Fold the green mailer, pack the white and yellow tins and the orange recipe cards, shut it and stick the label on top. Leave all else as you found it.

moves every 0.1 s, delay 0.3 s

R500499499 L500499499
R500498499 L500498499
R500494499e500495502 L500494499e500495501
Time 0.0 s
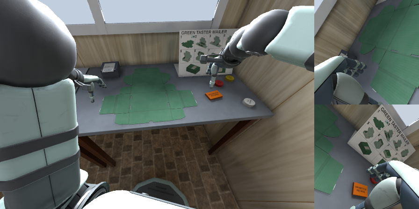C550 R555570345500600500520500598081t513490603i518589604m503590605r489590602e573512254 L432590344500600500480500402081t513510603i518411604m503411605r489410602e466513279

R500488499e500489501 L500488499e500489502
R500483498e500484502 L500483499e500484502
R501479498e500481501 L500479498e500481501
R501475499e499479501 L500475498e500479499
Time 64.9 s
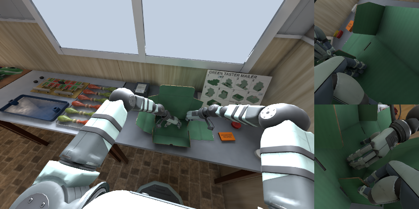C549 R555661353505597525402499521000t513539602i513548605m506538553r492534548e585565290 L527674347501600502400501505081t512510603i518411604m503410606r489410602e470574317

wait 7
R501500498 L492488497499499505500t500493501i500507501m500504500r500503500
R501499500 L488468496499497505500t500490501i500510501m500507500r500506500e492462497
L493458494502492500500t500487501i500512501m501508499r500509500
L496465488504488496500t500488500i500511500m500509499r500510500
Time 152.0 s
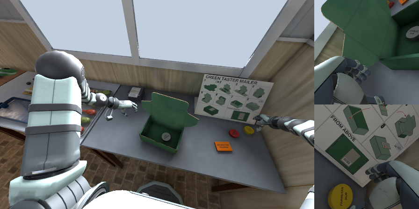C550 R656652339502600505539495592079t513494604i518585605m503585605r490585603e615566263 L460638351512599506413514454045t513489604i518433605m503432605r489432602e442539309

R500529500500506500500
R499524498501502500500
R499514498
hold
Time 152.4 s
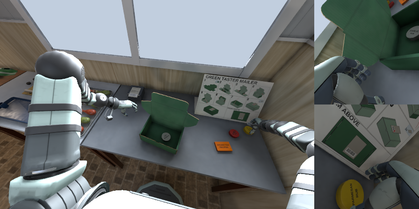C550 R657665341503600504556495583077t513495604i518584605m503584605r490584602e611576269 L460638351512599506413514454045t513489604i518433605m503432605r489432602e442539308

hold
hold
Rt500503500i500498500m500499500r500499500
Rt500506500i500495500m500495500r500496500
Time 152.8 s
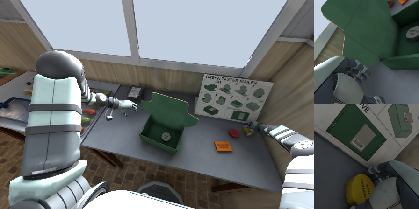C550 R657672341503600504557495582078t513494604i518584605m503584605r490584602e610583270 L460638351512599506413514454045t513489604i518433605m503432605r489432602e442539309

Rt500507500i500495500
Rt500507501i500495500m500495500r500496500
Rt500507501i500495500m500495500r500496500
Rt500507500i500495500m500495500r500496500
Ri500495500m500495500r500496500
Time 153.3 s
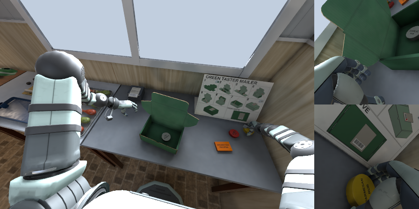C550 R657672341502600504557495582071t513497604i518580605m503581605r490581602e610583270 L460638351512599506413514454045t513489604i518433605m503432605r489432602e442539309

Rt500506500i500495500m500495500r500496500
Rt500507500i500495500m500495500r500496500
Rt500507501i500495500m500495500r500496500
Ri500495500m500495500r500496500
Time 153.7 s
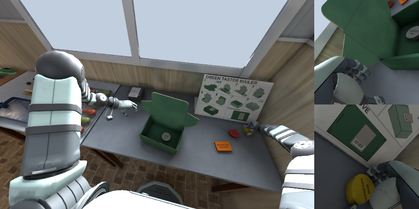C550 R657672341502600504557495582060t513502604i518573605m503574605r490576602e610583270 L460638351513599506413514454045t513489604i518433605m503432605r489432602e442539309

Rt500502501i499500500m500495500r500495500
Rt500505500i500499500m500499500r500494500
Rt501512500i500495500m500499500r500494500
Rt501519499i500491499m500497499
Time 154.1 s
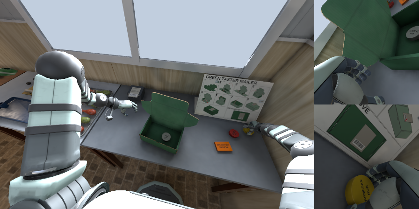C550 R657672341502600504557495582054t512503604i518569605m503569605r490571602e610583270 L460638351513599506413514454045t513489604i518433605m503432605r489432602e442539309

Rt501521499i500490499m500495499
R499499499r500498500
R500493499i499490499m500494499
R500484500
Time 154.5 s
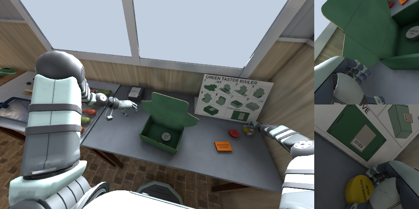C550 R657672341502600504557495582052t512504604i518569605m503569605r490565602e610583270 L460638351513599506413514454045t513489604i518433605m503432605r489432602e442539309

R500467500r500497499
R499456498
R498468498
hold
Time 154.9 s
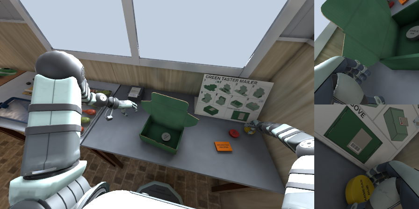C550 R657668341502600504557495582052t512505605i517569605m503569605r490564602e610580269 L460638351512599506413514454045t513489604i518433605m503432605r489432602e442539308

hold
R500500500
hold
hold
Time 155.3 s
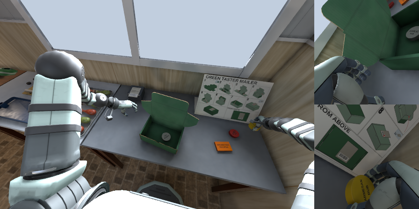C550 R657657341503600505557495582052t512505605i517569605m503569605r490563602e613569267 L460638351513599506413514454045t513489604i518433605m503432605r489432602e442539309

R498497498
hold
hold
hold
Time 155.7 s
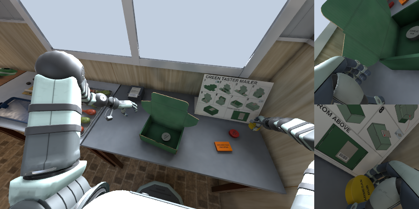C550 R657657341503600505557495582052t512505605i517569605m503569605r490563602e612570267 L460638351512599506413514454045t513489604i518433605m503432605r489432602e442539308

R488490481499495500500
R475482463499489500500e518466462
R467480457500486500500e518467454
R462482460501486500500
R458485467500488501500
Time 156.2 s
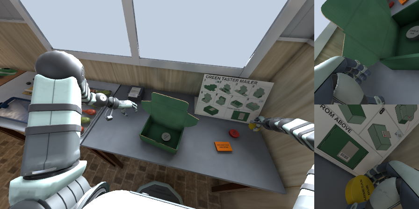C550 R655656337503600504555495584052t512505605i517569605m503569605r490563602e614565264 L460638350512599506413514454045t513489604i518433605m503432605r489432602e442539308

R454487473499489501500
R450490479499490500500
R448492484500491500500
R448494486500491501500t500519498i500489499m501494499r500499500
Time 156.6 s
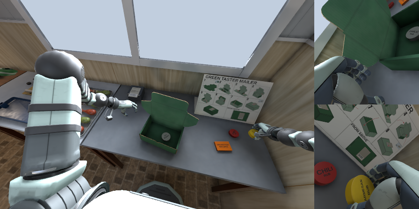C549 R640648322502600505538494593052t512505605i517569605m503569605r490563602e620553246 L460638351512599507413514454045t513489604i518433605m503432605r489432602e442539309

R447494487500492501500e497493499
R447494488500492500500
R448495489500492500500
R447495489500493500500
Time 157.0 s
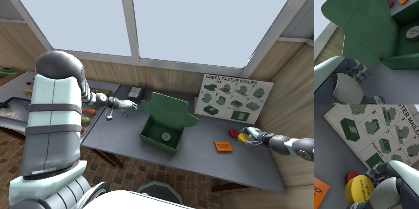C550 R618645314501600505524495597052t512505605i517569605m503569605r490564602e619546239 L460638351512599506413514454045t513489604i518433605m503432605r489432602e442539309

R447495489500493500500
R447495489500492501500
R448495490500492501500
R448495494500492500500
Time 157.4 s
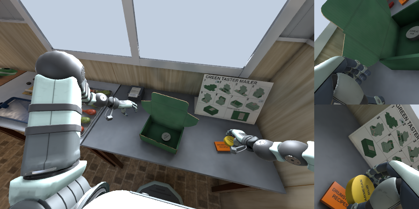C550 R594643309501600505513495599052t512505604i518569605m503569605r490564602e617543242 L460638351512599506413514454045t513489604i518433605m503432605r489432602e442539309

R447496499500492500500
R447498506500492500500
R448499512500492500500e448492544
R449500517500492500500e448496537
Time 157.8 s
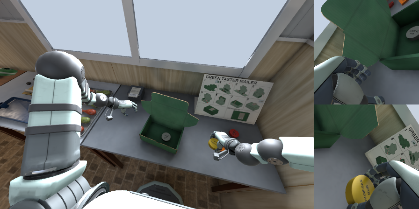C550 R571641305500600505500495600052t512505604i518569605m503569605r490564602e607538256 L460638351512599506413514454045t513489604i518433605m503432605r489432602e442539309

R450500520500493501500e450499529
R451500521500493501500e453502523
R452501522501493500500e459505519
R452501523501492500500
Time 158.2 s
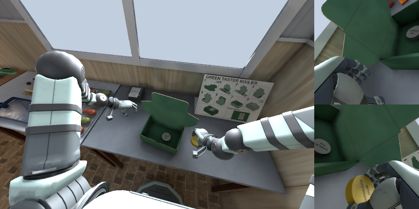C550 R546642311500600505487495599052t512505604i518569605m503569605r490564602e580533277 L460638351513599506413514454045t513489604i518433605m503432605r489432602e443539308

R452501523500492501500
R453501522500493500500
R453501522501493500500
R452500522501492500500
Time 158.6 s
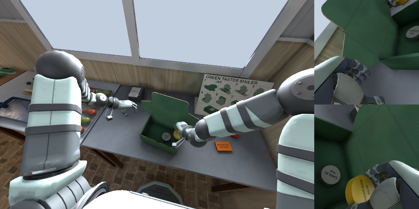C550 R527642320499600505477495597052t512505604i518569605m503569605r490564602e567535283 L460638351513599506413514454045t513489604i518433605m503432605r489432602e443539308

R455500521500493501500
R473500512500496501500
hold
R501499499
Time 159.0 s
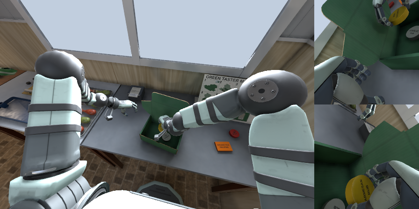C550 R505643330499600505466495594052t512505604i518569605m503569605r490564602e552539287 L460638351513599506413514454045t513489604i518433605m503432605r489432602e443539308

R502499499501500500500
hold
R501503498
R502522498500499500500
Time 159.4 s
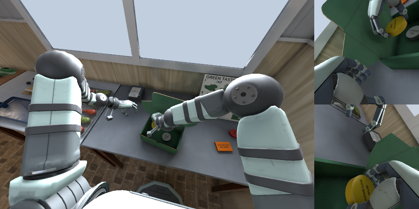C550 R498643333498600504463495593052t512505604i518569605m503569605r490564602e549542288 L460638351513599506413514454045t513489604i518433605m503432605r489432602e443539308

R503543498e502540518
R503553499e505550519
R503553499501500500500e505554516
R501540498e506544510
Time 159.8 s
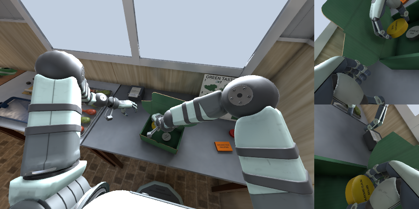C550 R499647333498600505462495592052t512505604i518569605m503569605r490564602e548545290 L460638351513599506413514454045t513489604i518433605m503432605r489432602e443539309

R501526498e504529505
R501512498500500500500e500514502
Re498505501
Rt502521499r500498500
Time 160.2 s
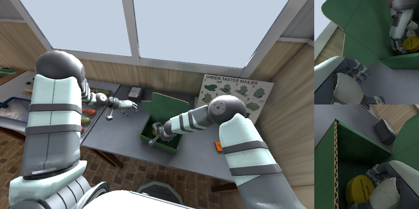C550 R499669333498600505462494592052t512505604i518569605m503569605r490564602e550566296 L460638350513599506413514454045t513489604i518433605m503432605r489432602e443539308

hold
R501503498t502515499i500492499m500495499
R501503498t500505500i500497500m500498500r500499500
Rt499500500i500501500m500501500r500501500
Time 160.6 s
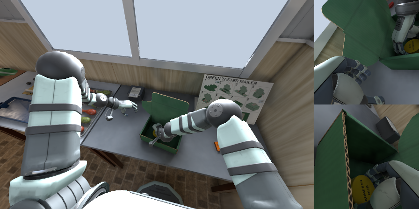C550 R499672334498600505462495592052t511504604i518568605m503569605r489564602e550568297 L460639351513599506413514454045t513489604i518433605m503432605r489432602e443540309

Rt500499500
Ri500501500m500501500r500502500
Rt500499500i500501500m500501500r500502500
Rt500496500i500503500m500503500r500504500
Rt500493500i500509500m500509500r500509500
Rt501488500i500511500m500511500r500515500
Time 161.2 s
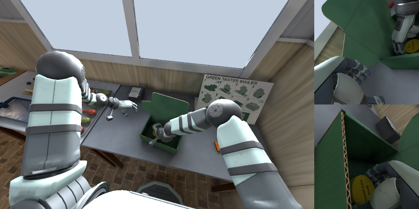C550 R499672334498600505462495592055t511503604i518570605m503571606r489565602e550568297 L460639351513599506413514454045t513489604i518433605m503432605r489432602e443540309

Rt501487499r500514500
Rt502487498
hold
hold
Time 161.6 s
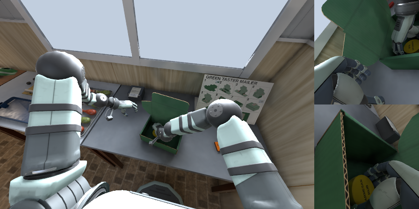C550 R499672334498600505462495592069t511499605i518580606m503580606r489577603e550568296 L460639351513599506413514454045t513489604i518433605m503432605r489432602e443540309

hold
Rt501498500
R501499497
R501496497t501500500
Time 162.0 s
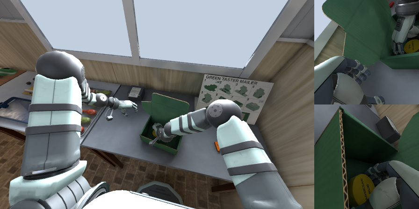C550 R499672334498600505462495592079t512491603i518582605m503582606r489583602e550569296 L460638351513599506413514454045t513489604i518433605m503432605r489432602e443539308

R501486498t501501501
R500475499t501503501
R500463499t500505501
R500455499t499505501
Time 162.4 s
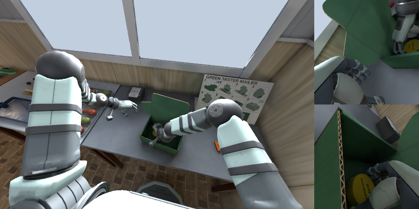C550 R499671333498600505462495592079t513490603i518582605m503582606r489583602e550568296 L460638351513599506413514454045t513489604i518433605m503432605r489432602e443539308

R501453499e509466490
R500455499e509469489
R501472499e505482493
R501490499e502495498
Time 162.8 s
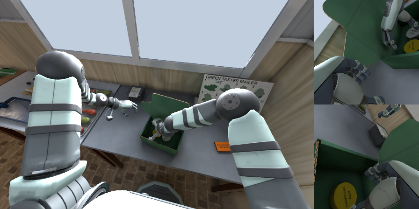C550 R499654333498600505462494592074t513495605i518582605m503582606r489583602e552556294 L460638351513599506413514454045t513489604i518433605m503432605r489432602e443539308

hold
R500500499
hold
hold
